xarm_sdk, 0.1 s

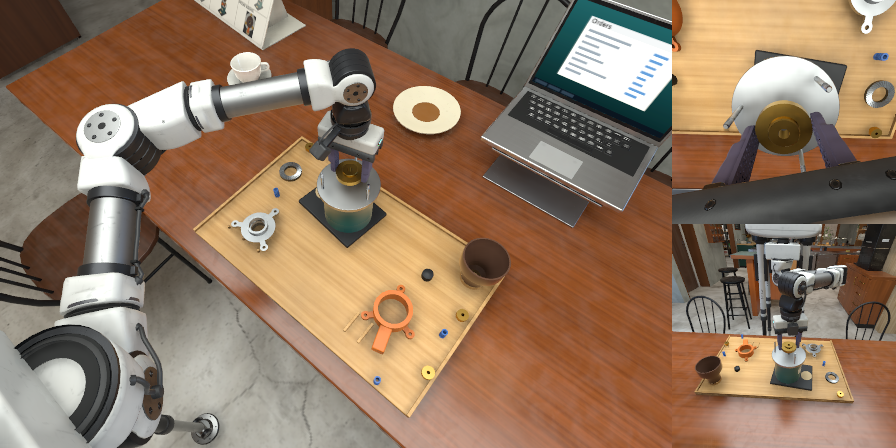R 772 49 918, 0 0 -100, -24 97 0, 57. Base. Camera 385 -250 1537, 38 34 -86, 64 -77 -2
arm.set_servo_cartesian([772.3, 49.2, 917.7, -179.9, -0.2, -166.1])
arm.set_gripper_position(438)
base.move(0.0, 0.0, 0.0)

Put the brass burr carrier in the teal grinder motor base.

arm.set_servo_cartesian([771.5, 51.3, 915.7, -179.9, -0.1, -166.1])
arm.set_gripper_position(355)
base.move(-0.1, 0.0, 0.0)
